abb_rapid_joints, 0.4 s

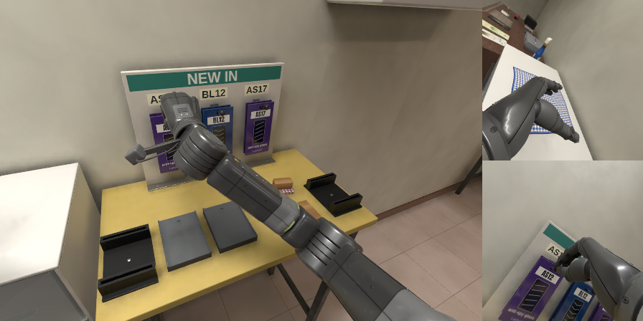R joints 63 19 -41 100 -11 -62 49, 681 -104 257, 82 0 -57, 57 0 82, 0, tips 15 44 124, 24 51 125, 6 51 125, -10 40 63, -21 39 57. L joints 51 41 -39 118 -17 -97 146, 594 319 220, 98 -1 -18, -1 -100 1, 96, tips 15 12 123, 21 -105 124, 4 -106 126, -13 -107 122, -28 -105 102. Torso joints 234. Base. Head -24 29. Camera 126 -36 501, 75 -36 -56, -40 -91 4
T_ROB_R: MoveAbsJ [62.6,19.1,-41.0,100.2,-11.3,-62.4,49.0], vmax, fine, tool0;
T_ROB_R: g_MoveTo 0.0;
T_ROB_R: Set_thumb [14.8,43.6,123.9];
T_ROB_R: Set_index [23.5,51.2,125.3];
T_ROB_R: Set_middle [6.1,50.9,125.3];
T_ROB_R: Set_ring [-9.8,40.0,63.2];
T_ROB_R: Set_little [-20.8,39.5,56.7];
T_ROB_L: MoveAbsJ [51.4,40.9,-39.0,117.7,-16.8,-96.7,146.0], vmax, fine, tool0;
T_ROB_L: g_MoveTo 96.0;
T_ROB_L: Set_thumb [15.3,12.3,123.0];
T_ROB_L: Set_index [21.0,-105.1,124.4];
T_ROB_L: Set_middle [3.8,-106.3,125.7];
T_ROB_L: Set_ring [-13.1,-106.9,121.9];
T_ROB_L: Set_little [-28.1,-105.0,101.8];
Set_torso [233.8];
Set_base [0.0,0.0,0.0];
Set_head [-24.0,28.7];

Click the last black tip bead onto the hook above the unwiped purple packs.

T_ROB_R: MoveAbsJ [62.4,18.9,-41.0,99.0,-11.6,-61.2,49.3], vmax, fine, tool0;
T_ROB_R: Set_thumb [15.0,46.7,122.9];
T_ROB_R: Set_index [23.5,49.3,124.0];
T_ROB_R: Set_middle [6.4,49.3,124.1];
T_ROB_R: Set_ring [-9.8,41.1,60.4];
T_ROB_R: Set_little [-20.8,40.6,54.5];
T_ROB_L: g_MoveTo 95.5;
T_ROB_L: Set_thumb [15.3,12.4,123.2];
T_ROB_L: Set_index [21.0,-105.9,124.4];
T_ROB_L: Set_middle [3.9,-105.8,125.6];
T_ROB_L: Set_little [-28.2,-105.3,101.8];
Set_base [0.1,0.1,0.0];
